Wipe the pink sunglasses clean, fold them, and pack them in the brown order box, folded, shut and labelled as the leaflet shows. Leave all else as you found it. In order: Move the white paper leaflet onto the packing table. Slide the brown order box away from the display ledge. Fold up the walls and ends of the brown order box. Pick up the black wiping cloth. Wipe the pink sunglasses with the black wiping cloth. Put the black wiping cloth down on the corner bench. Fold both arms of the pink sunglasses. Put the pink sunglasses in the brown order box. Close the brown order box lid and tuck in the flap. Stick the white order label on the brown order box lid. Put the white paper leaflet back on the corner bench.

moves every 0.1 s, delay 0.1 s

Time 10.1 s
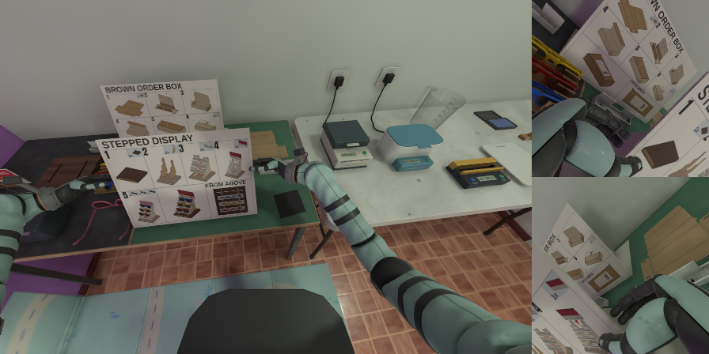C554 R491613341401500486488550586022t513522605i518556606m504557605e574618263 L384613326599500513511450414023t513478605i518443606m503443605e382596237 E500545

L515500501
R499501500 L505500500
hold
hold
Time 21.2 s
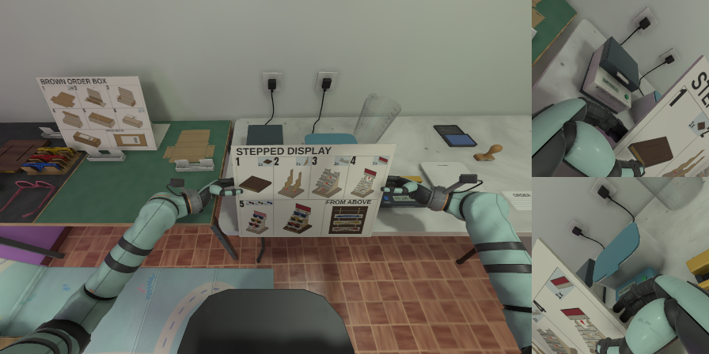C554 R579609320400499500499550587038t513514604i518565605m503563605e611603226 L481610320600501500501450413037t513486604i518437605m505435605e398617235 E500545

Ri500501500 Lt500516500i500485500m499482500
Lt500514499i500490500
Li500493499
Li500496499
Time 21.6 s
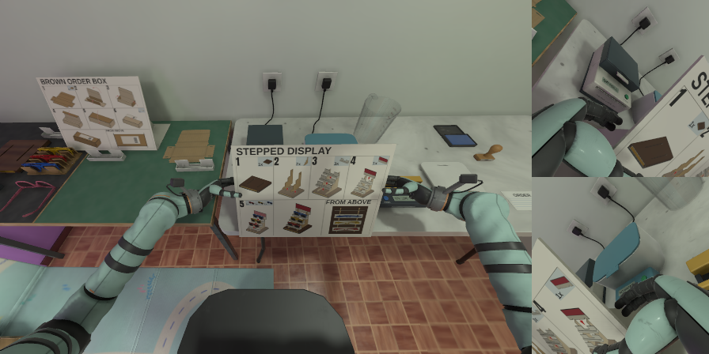C554 R579609320400499500499550587048t513509604i518570605m504570605e610603226 L481610320600501500501450413080t513506604i518415605m504413605e398617235 E500545

hold
hold
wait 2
R504500499 L492502499
R516500499 L481502500
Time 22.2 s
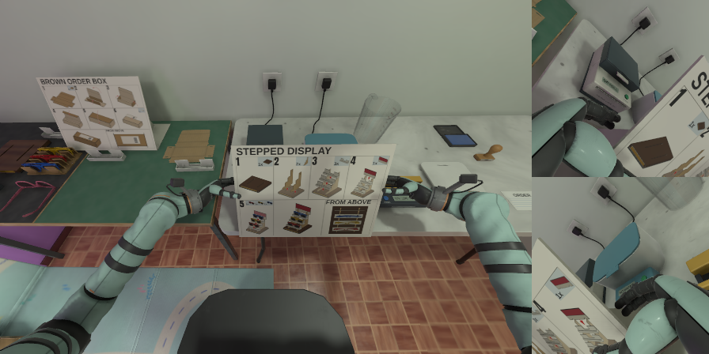C554 R579609320400499500499550587048t513509604i518570605m504570605e610603226 L481610320600501500501450413081t513510603i518411604m504411605e398617235 E500545

R522498493 L474500495
R521492484 L474496486e493497490
R517485473500500499500 L478489475e493497483
R510479462501499498500 L483483464501501501500e491494478
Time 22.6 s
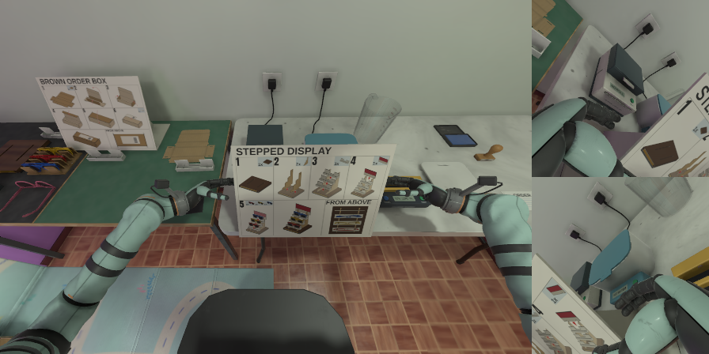C554 R588608317400500500500550587048t513509604i518570605m504570605e613600224 L472608317600501501501450413081t513510603i518411604m504411605e392613230 E500545

R500479464504495493500 L485483467503503505500e488490487
R490485477509490487500 L484490481507508513500e483486507
R483492491511488482500 L484498497509511518500
R479497500512487480500 L485503508510511519500
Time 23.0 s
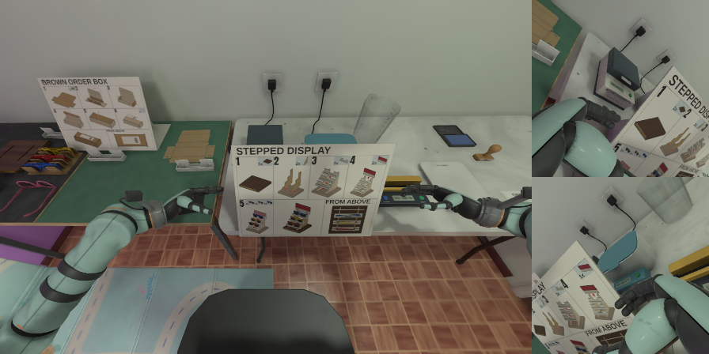C554 R590600304401511494499543590048t513509604i518570605m504570605e617594214 L466602306599512496502455411081t513510603i518411604m504411605e383606224 E500545

R478498503512487480500e502501515 L486505511511511520500
R478498502512487480500 L487506511511511521500
R478499502512487480500 L488506511511511521500
R478499502513487481500 L488506511510511520500
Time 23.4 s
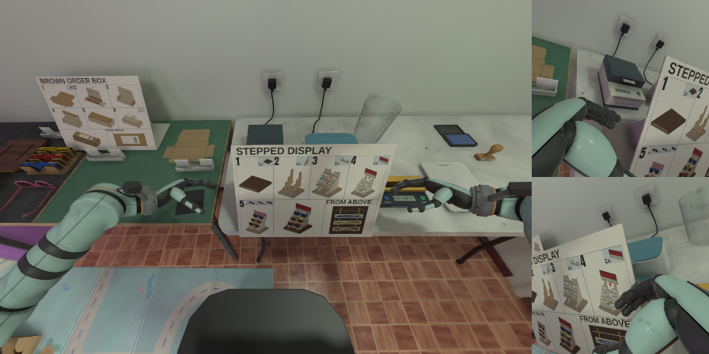C554 R582599303412543480492527596048t513509604i518570605m504570605e618593218 L461603308589543485498470405081t513510603i518411604m504411605e376597232 E500545

R478499502513488481500 L487507512510511520500
R478499502512488480500 L488507512511511521500
R477499502512488480500e499500514 L489507511511511521500
R477499502512488480500e498502513 L489507511510511520500
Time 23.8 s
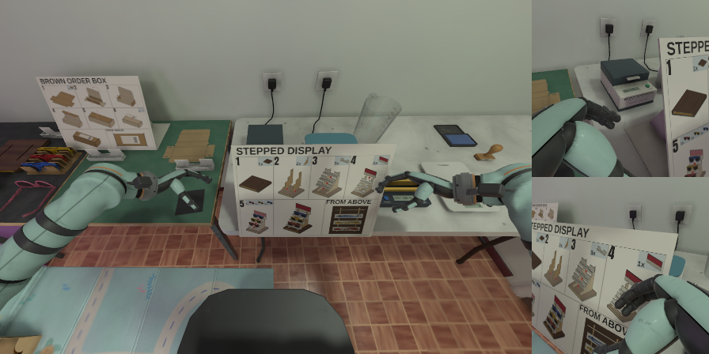C554 R574600304430567476480514597048t513509604i518570605m504570605e620591226 L456606313571568481490482402081t513510603i518411604m504411605e373590243 E500545

R477500502512488480500 L488507511510511520500
R476500502512487481500 L488507510511510520500
R476500502513487481500 L489507510511510520500e510498528
R476500501513488481500 L490508510510511521500
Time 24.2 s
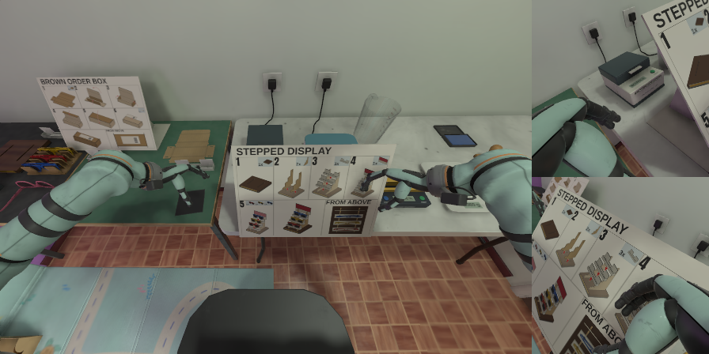C554 R565601306463591482462503593048t513509604i518570605m504570605e620590235 L451610320539591485476495403081t513510603i518411604m504411605e372586250 E500545

R475500501512488481500e496502514 L490508510510511521500
R474500501512487480500e494503515 L489508510511511520500
R479500501509490485500e496504508 L491507508508508515500
R488499500504495494500e499505494 L495504503504503507500
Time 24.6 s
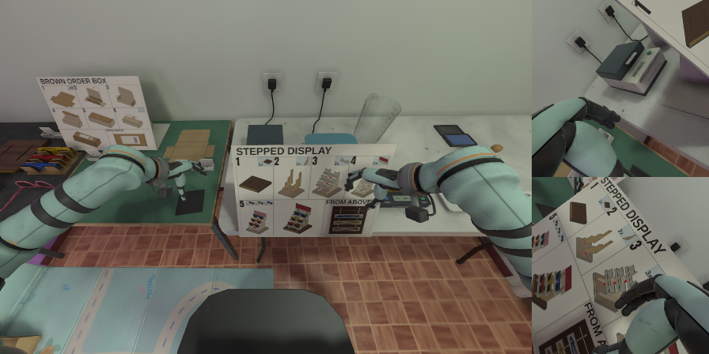C554 R556601307494600497446500584048t513509604i518570605m504570605e618589247 L446613325506600497461500408081t513510603i518411604m504411605e374584256 E500545

R495500499501499499500e502506485
hold
hold
hold
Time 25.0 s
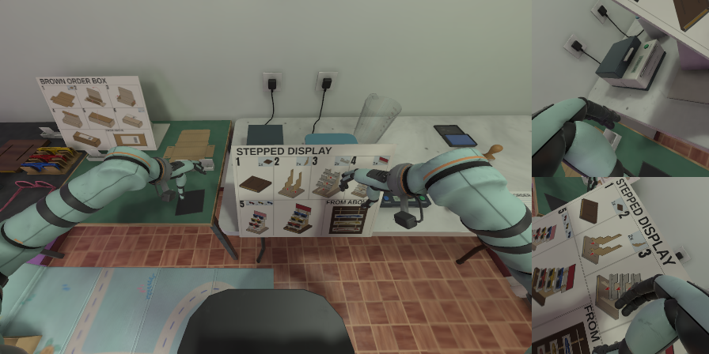C554 R555601307500600501443500582048t513509604i518570605m504570605e617588250 L445614326500600501458501409081t513510603i518411604m504411605e374584257 E500545

hold
R495500500 L496503499
hold
R496500500
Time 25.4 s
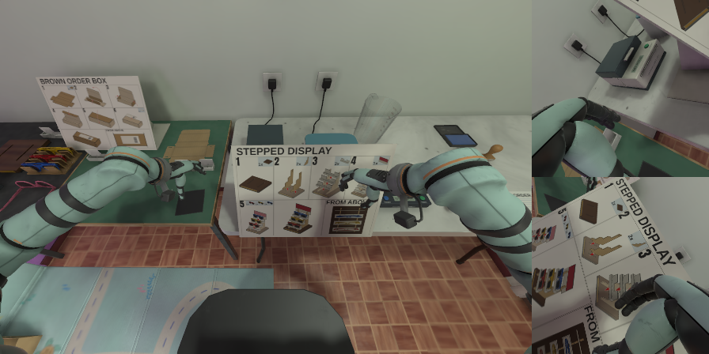C554 R554601307500600500443500582048t513509604i518570605m504570605e617588250 L444614326500600501458500409081t513510603i518411604m504411605e374584256 E500545

hold
L498502500
hold
B500506499
B499516498
B499527497
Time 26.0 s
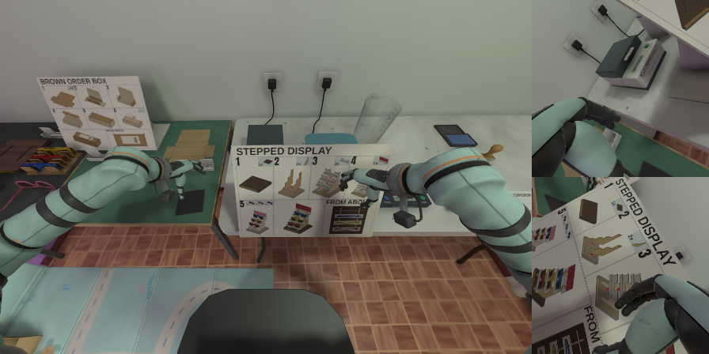C554 R554601307499600500443499582048t513509604i518570605m504570605e616588250 L444614326500600501458500409081t513510603i518411604m504411605e373584256 E500545

B499538497
B499547496
R493500500 B498555494
B498560494
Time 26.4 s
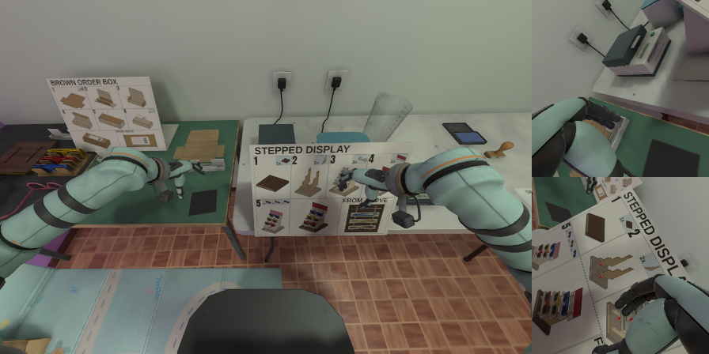C554 R553601307500600501443499582048t513509604i518570605m504570605e616588251 L443614326500600501459501409081t513510603i518411604m504411605e373584256 E500545

B498566494
R507505498 B498570493
R510504499 L509499499500501501500 B498565493
B499559494
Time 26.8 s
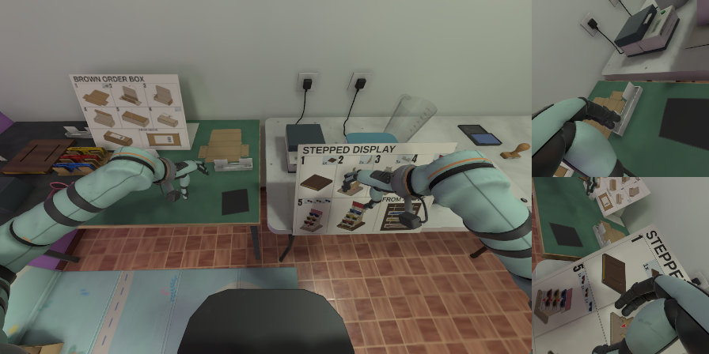C554 R560601307501600500442500582048t513509604i518570605m504570605e626591246 L450616326501600500458501409081t513510603i518411604m504411605e384586259 E500545

R506503500 B499553495
B498547495
B498539496
B499529497
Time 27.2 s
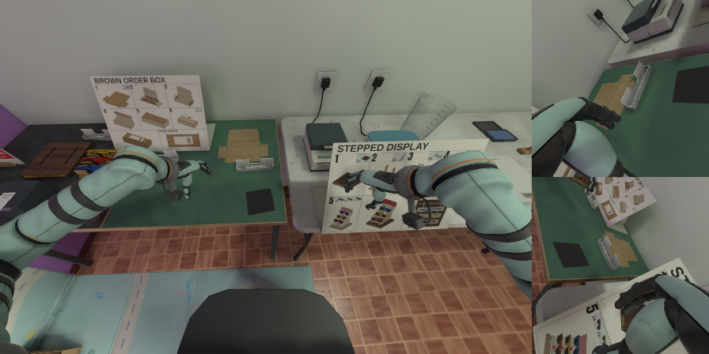C554 R561602307500600500443500582048t513509604i518570605m504570605e625591245 L451615326500600500458500409081t513510603i518411604m504411605e384586260 E500545

B500518498
B500508499
B503507499
B508516496
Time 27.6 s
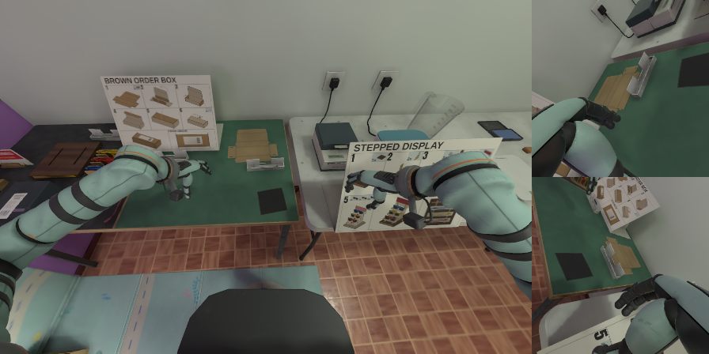C554 R561602307500600500443500582048t513509604i518570605m504570605e626591245 L452615326501600500458500409081t513510603i518411604m504411605e385586260 E500545

B514527493
B520537491
B524546490
B526551488
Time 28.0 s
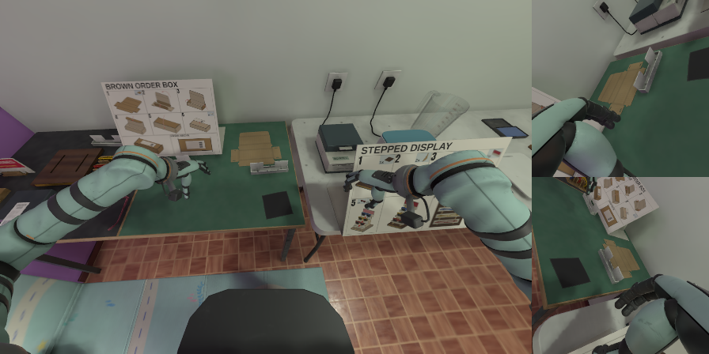C554 R559602308499600500443499582048t513509604i518570605m504570605e619591248 L449615327500600500458500409081t513511603i518411604m504411605e378586262 E500545

B528553487
L502499498 B528554487
B527552488
B524546489
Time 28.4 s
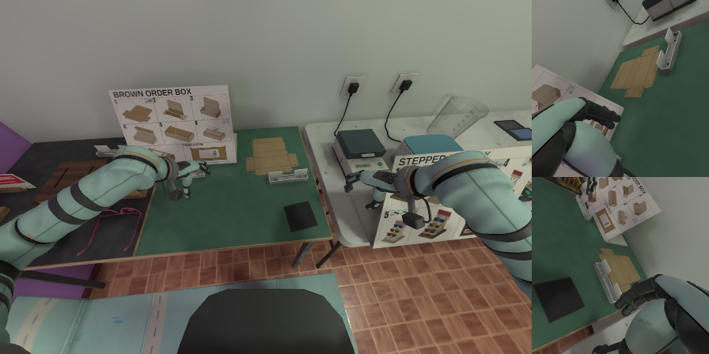C554 R560602307500600500443500582048t513509604i518570605m504570605e624591245 L451615326500600500458500409081t513510603i518411604m504411605e383586260 E500545

B520539491
B515530493
B509518496
hold
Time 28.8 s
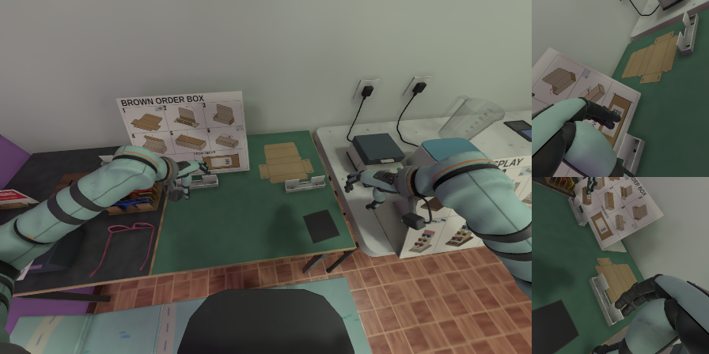C554 R561602307500600500443500582048t513509604i518570605m504570605e626591244 L451615325501600500458500409081t513510603i518411604m504411605e385586259 E500545

hold
hold
hold
hold
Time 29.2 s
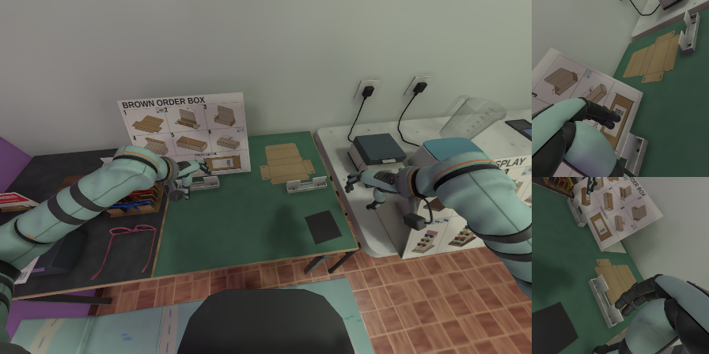C554 R561602307500600500443500582048t513509604i518570605m504570605e624591245 L451615326500600500458500409081t513510603i518411604m504411605e383586260 E500545

R492510512499504501500 L516508511500499500500
R488518523499508502500 L535513520501497501500
R488521527499509503500 L542514524501497502500
R488521527500509503500e478518518 L542514524501497502500
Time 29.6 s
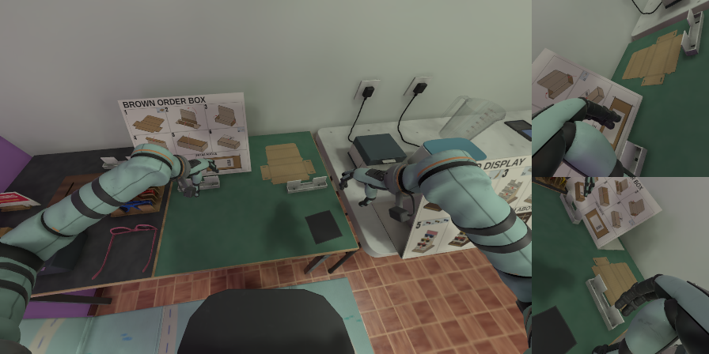C554 R558605312499600499447500585048t513509604i518570605m504570605e621594249 L458618331500600500460500409081t513511603i518411604m504411605e390590267 E500545

R487521526500509502500e476518517 L541514523501497502500
R486521526500509502500e476516517 L541514523501497501500
R486520527500509503500e477514516 L541514523502497501500
R486521527500509503500e476512516 L541514523502497501500
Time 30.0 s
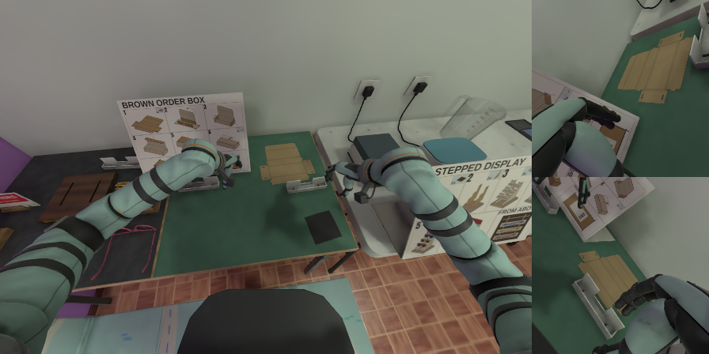C554 R552615324495600498459500591048t513509604i518570605m504570605e611602256 L476624341497600500464499407081t513511603i518411604m504411605e408595279 E500545

R486521527500509503500e476510515 L541514524501497501500
R486521526500509503500e476509515 L541514524501497501500
R488522524500509502500e477508513 L541514524502497501500
R489522522500508502500 L540514523502497501500
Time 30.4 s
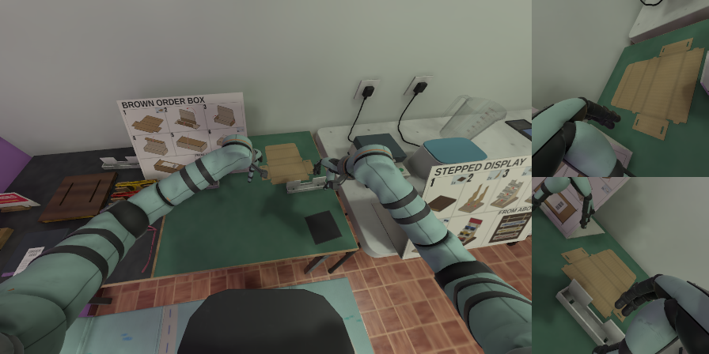C554 R545624336490599497472500596048t513509604i518570605m504570605e600607262 L494630352495600500468498405081t513511603i518411604m504411605e428596288 E500545

R490522518500507502500 L540514523502497501500
R492522514500506501500 L538516521502497501500
R495523508 L526521515502498501500
R498522503 L513524507502499500500
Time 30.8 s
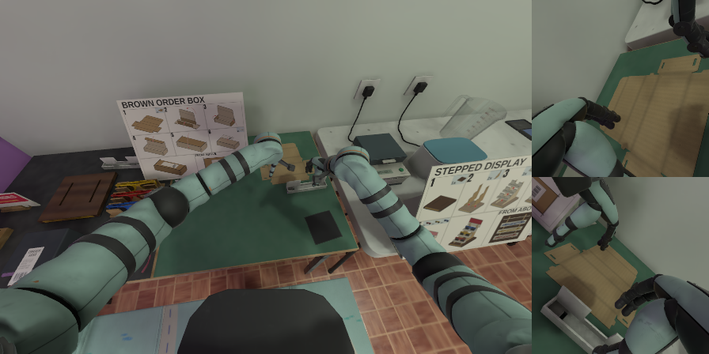C554 R541633345487599497482501598048t513509604i518570605m504570605e592610265 L511637363492600501473498404081t513511603i518411604m504411605e450590292 E500545

R499514500 L505516502
hold
hold
hold
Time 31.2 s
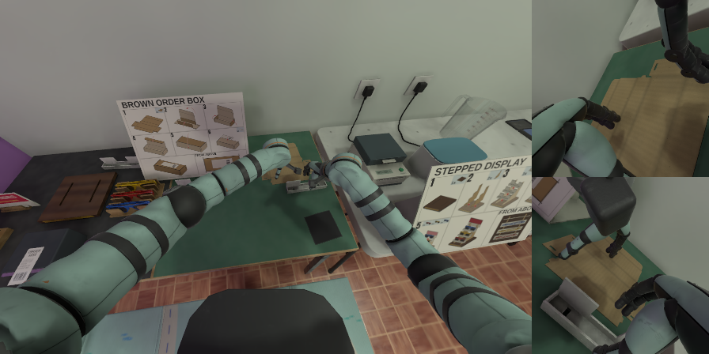C554 R541639346487599497483501599048t513509604i518570605m504570605e591611264 L515643365492600502473500404081t513511603i518411604m504411605e457589292 E500545

hold
hold
R500500499
R501500499 L500499499
hold
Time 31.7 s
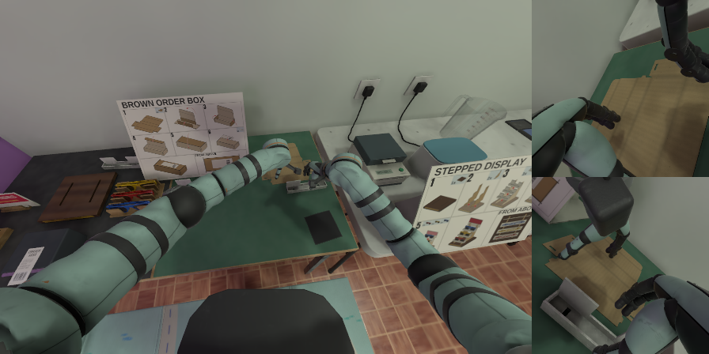C554 R541639346487599497483501599048t513509604i518570605m504570605e591611264 L515643365492600502473500404081t513511603i518411604m504411605e457589292 E500545

hold
hold
R499514500 L499511500
R499526500 L498520500
R499524499 L498518500
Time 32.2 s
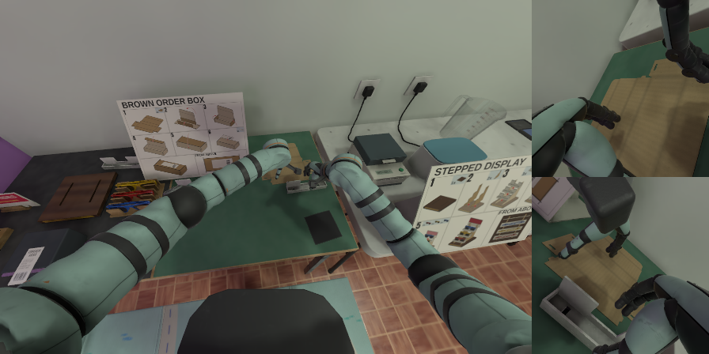C554 R541642346487599497483501599048t513509604i518570605m504570605e591612263 L515645365492600502473500404081t513511603i518411604m504411605e459589292 E500545

R500517498 L499512499
R500509499 L499506499
hold
L499504499
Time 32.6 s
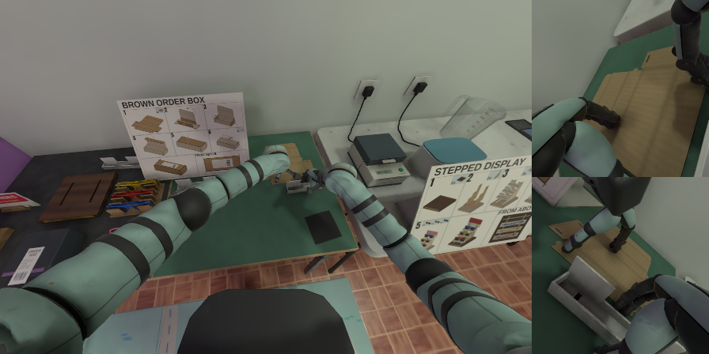C554 R541649346487599497483501599048t513509604i518570605m504570605e590613262 L515650366492600503473501404081t513511603i518411604m503410605e461590291 E500545

hold
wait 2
Rt500506500i500495500m500495500 Lm501499501
hold
Ri500495500m500495500
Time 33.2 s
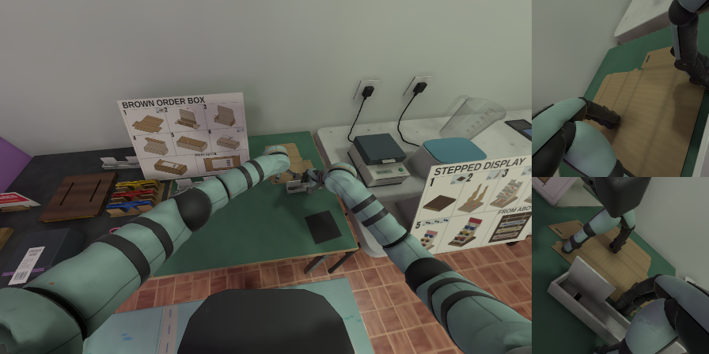C554 R541649347487599497483500599048t513509604i518570605m504570605e590613262 L515650366492600503473501404081t513511603i518411604m503411605e461590291 E500545

Rt500504500i500495500m500495500
Rt500504500i500495500m500495500
Ri500495500m500495500
Rt500504500i500495500m500495500
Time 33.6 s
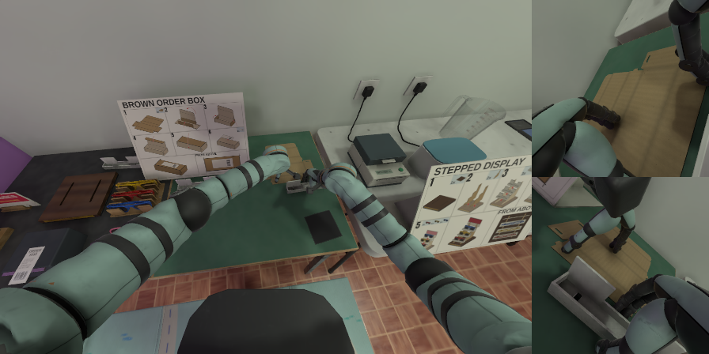C554 R541649347487599497483500599034t513516604i518562605m504562605e590613262 L515650366492600504473501404081t513511603i518411604m503411605e461590291 E500545

Rt500504500i500495500m500495500 Lm502499501
Rt500504500i500495500m500495500 Lt500499500
Rt500504500i500495500m500495500
Rt500501500i500499500m499500500
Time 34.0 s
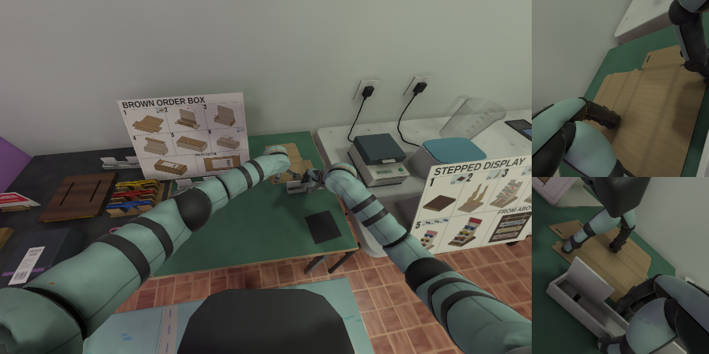C554 R541649347487599497483500599025t513519604i518557605m504557605e590613262 L515650366492600504473502404081t513511603i518411604m503411605e461590291 E500545

Rt500507499i500496499m500499499
Rt501514496i500493497m500497498 Lt500501500
Rt501517495i500490497m500495498
R500497500 Lm502498500
R500490499t501516496i499489497m500493498
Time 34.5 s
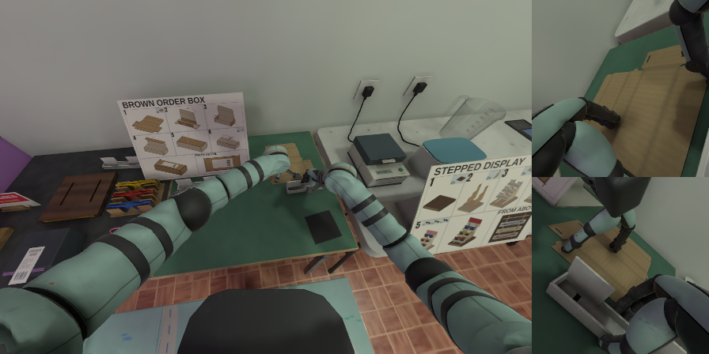C554 R541649347487599497483500599022t513521604i518556605m503556605e590613262 L515650366492600504474502404081t513511603i518411604m503411606e461590291 E500545

R499485499 L494505490498502500500
R499484500 L486504475498507500500
R499487500 L480503464498511501500e450522492
L478503460498512501500m500504501e451518489
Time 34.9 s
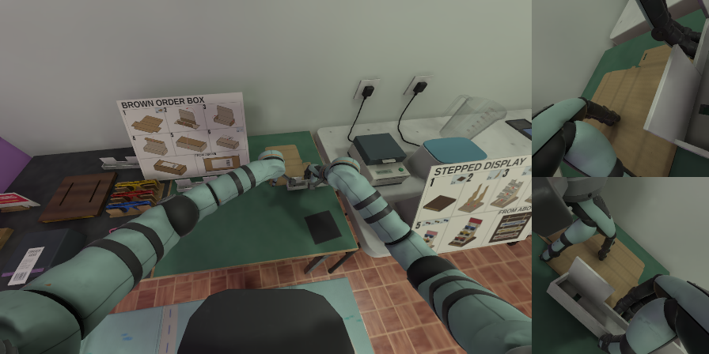C554 R541643346487599497483500599022t513521604i517555605m503556605e590612263 L513650361493600504469501405081t513511603i518411604m505406605e452595289 E500545

L478503459498511500500m499505501e456514487
L479503460498511500500m499506501
L480504461498511501500m499506501
L479504460498509501500m500506501
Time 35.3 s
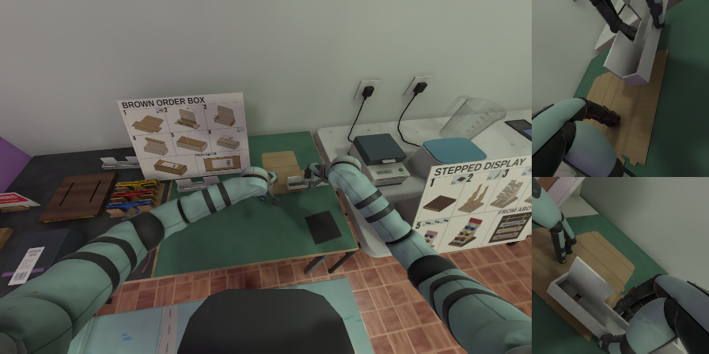C554 R541642346487599497483500599022t513521604i517555605m503556605e591612263 L504650344493600505453502412081t513511603i518411604m504407605e432602283 E500545

L479503459498507500500m500506501
L479504459498505501500m500506501
L478504459498501501500m500505501
L478504458498495501500e476507476
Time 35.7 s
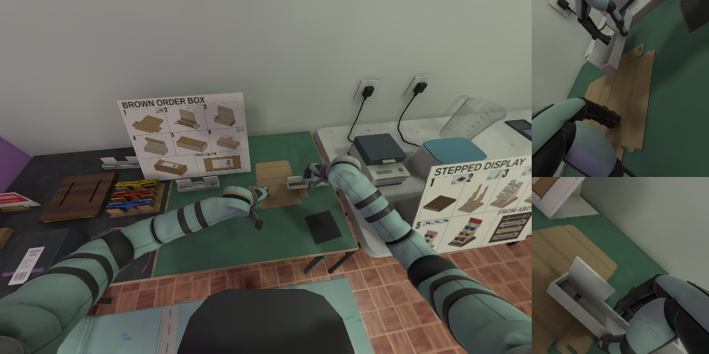C554 R541642346487599497483500599022t513521604i517555605m503556605e591612263 L495650325494600506444502417081t513511603i518411604m503410605e418606274 E500545

L477504460498490501500
L474504463498486501500
L469504468498486501500
L465504474498488501500
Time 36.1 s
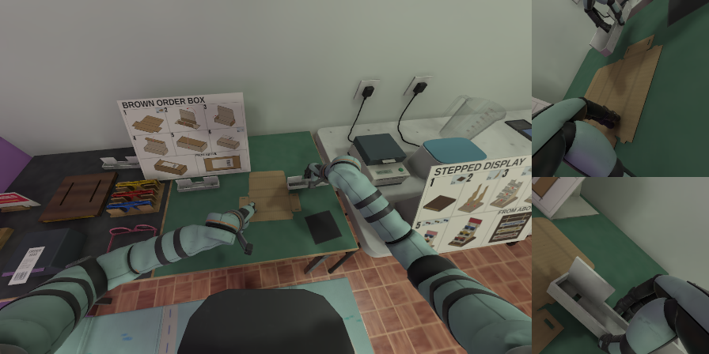C554 R541642346487599497483500599022t513521604i517555605m503556605e591612263 L484650309494600505458502409081t513511603i518411604m504410605e408611261 E500545

R499507500 L462504480498490501500
R500519500 L461504483498492501500e472489479
R500522499 L469502488498494502500e478488487
R500514499 L484500494
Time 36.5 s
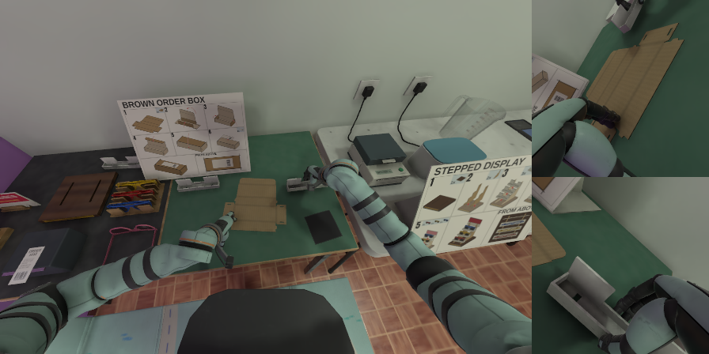C554 R541647347487599497483501599022t513521604i517555605m503556605e591612263 L469650301493600504470501405081t513511603i518411604m504410605e397609248 E500545

R500506499 L495493498499499501500m499504501
L500482498m499502501
L500481499m499498500
L500491499m500496499
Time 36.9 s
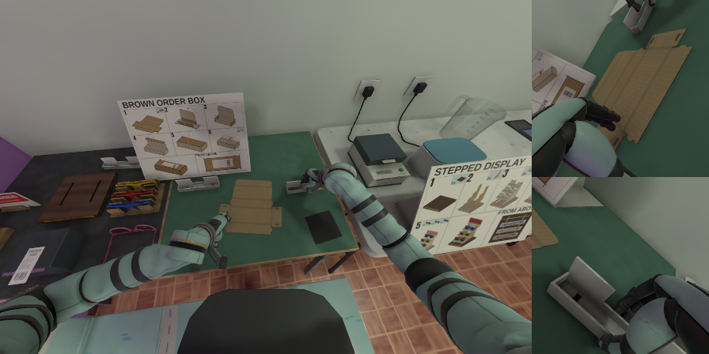C554 R541649346487599497483501599022t513521604i517555605m503556605e590613262 L467645299492600503471500404081t513511603i518411604m503414606e394607247 E500545

hold
hold
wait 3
R501501500 L501501499
hold
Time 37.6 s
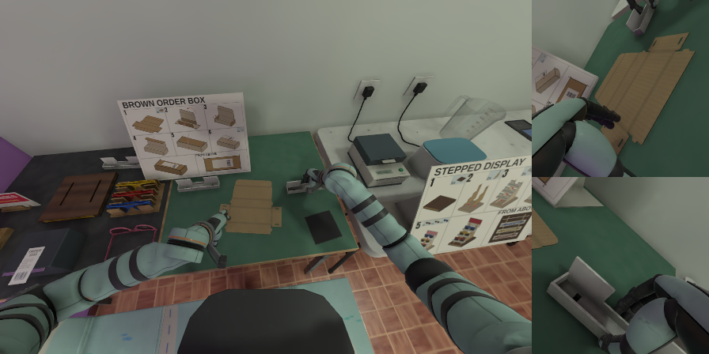C554 R541649346487599497483500599022t513521604i517555605m503556605e590613262 L467643299492600502472500404081t513511603i518411604m503410605e395607247 E500545

hold
L500501500
hold
Rt500512497i500492498m501496499
Rt500504499i500497499m500499499
Rt500499500i500501500m500501500
Rt500499500i500501500
Rt500498500i500502500m500502500
Rt500498500i500502500m500503500
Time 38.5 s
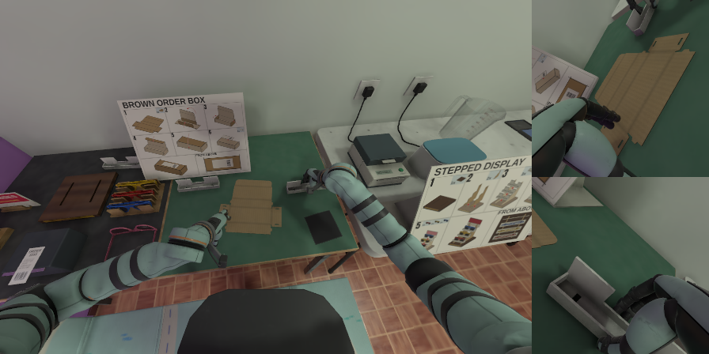C554 R542649347487599497483500599025t513519604i517557605m503557605e590613262 L467643300492600502472500404081t513511603i518411604m503410605e395607247 E500545

Rt500495500i500506500m500506500
Rt500490500i500511500m500511500
R500501499i500510500m500510500
Rt500494500i500507500
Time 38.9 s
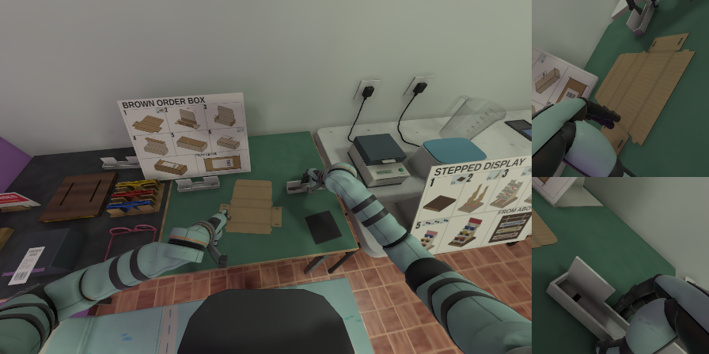C554 R541649347487599497483501599040t512512605i517565605m503565605e590613262 L467643300492600502472500404081t513511603i518411604m503410605e395607247 E500545

hold
hold
R500499499 L501501501500502500500
R500493499 L506499512500510500500
